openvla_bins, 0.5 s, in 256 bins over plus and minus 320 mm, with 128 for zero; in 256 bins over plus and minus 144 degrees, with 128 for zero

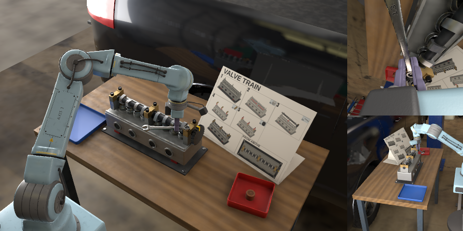R 11 42 1258, -3 84 54, 3 -54 84, 11. Base. Camera 1030, 0 -77 -64

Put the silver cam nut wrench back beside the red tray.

128 131 124 128 126 126 0 128 128 128
